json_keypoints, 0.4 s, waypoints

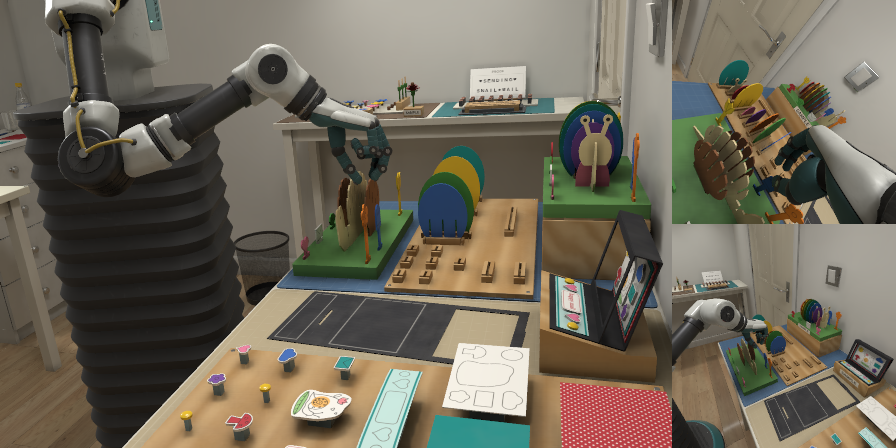R 459 -320 136, 16 -5 -99, 97 17 15, 12, tips 15 33 125, 24 61 125, 6 60 125, -10 40 66, -22 39 59. Base. Camera 445 -1313 383, -4 95 -31, 100 1 -9
{"arm": {"points": [440.3, -313.8, 254.3, 443.6, -323.0, 133.7, 475.0, -317.4, 138.4], "thumb": [15.0, 33.4, 124.5], "index": [23.7, 60.8, 125.0], "middle": [6.3, 60.5, 125.2], "ring": [-10.0, 40.2, 65.9], "little": [-21.7, 39.2, 59.5]}, "base": [0.0, 0.0, 0.000]}

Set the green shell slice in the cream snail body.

{"arm": {"points": [485.6, -298.9, 258.1, 500.7, -310.8, 138.6, 525.8, -291.8, 144.2], "thumb": [15.1, 33.2, 124.5], "index": [23.7, 60.9, 125.0], "middle": [5.9, 60.6, 125.2], "ring": [-10.1, 39.8, 66.1], "little": [-21.5, 39.3, 59.4]}}
